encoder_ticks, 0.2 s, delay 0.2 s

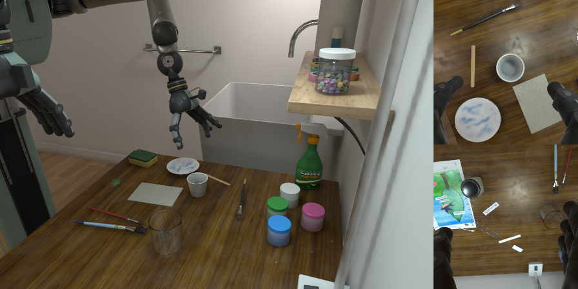R joints -40 137 31 101 -63 30 47, 531 -368 356, 0 0 -100, 0 100 0, 126, tips 0 -75 145, 23 74 147, 0 74 147, -23 74 147. L joints 101 24 -125 93 -40 -8 -133, 639 79 181, 36 -20 -91, -38 -92 6, 102, tips 0 61 145, 23 -100 131, 0 -59 147, -23 -100 131. Torso joints 790. Camera 969 -677 567, -29 85 -45, 95 31 -1
1596,3608,2395,3198,1327,2387,2578,126,0,-75,145,23,74,147,0,74,147,-23,74,147,3192,2320,626,3110,1596,1957,535,102,0,61,145,23,-100,131,0,-59,147,-23,-100,131,790

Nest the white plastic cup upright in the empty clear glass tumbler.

1597,3607,2395,3199,1327,2387,2578,126,0,-75,145,23,74,147,0,74,147,-23,74,147,3075,2303,603,3058,1759,1837,383,104,0,62,145,23,-104,128,0,-61,147,-23,-104,128,790
